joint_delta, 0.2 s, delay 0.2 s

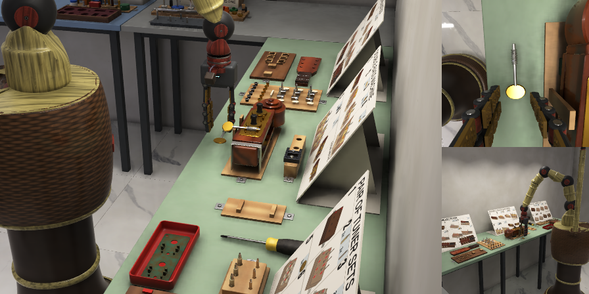R joints 1 13 44 100 0 23 -67, 498 -5 56, 0 0 -100, 91 -41 0, 46. Torso joints 264. Camera 243 -1487 779, 15 87 -47, 98 -17 0

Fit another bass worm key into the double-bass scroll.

R501533515481499470495500
